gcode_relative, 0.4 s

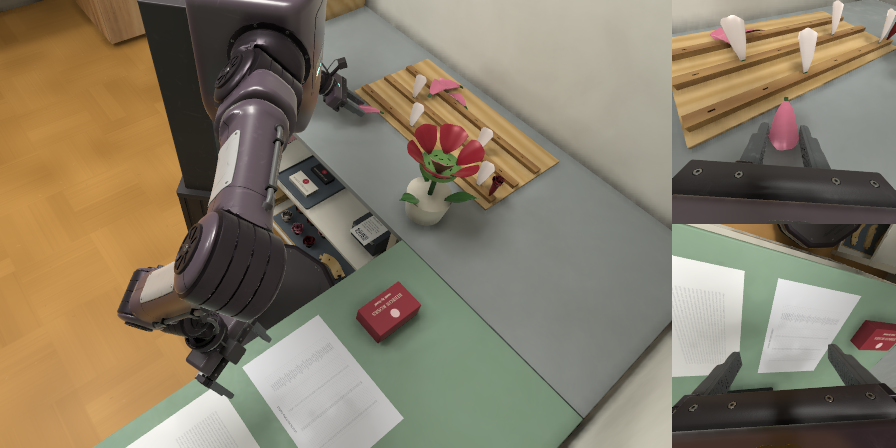R 70 -450 901, 42 0 -91, 42 89 19, 110. L 232 435 799, 82 9 -57, 10 -99 0, 38. Base. Camera 202 -771 1822, 0 59 -81, 99 10 8

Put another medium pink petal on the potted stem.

T2 G91 G1 X1.5 Y0.6 Z9.6 A-1.5 B0.2 C0.4 S32.6
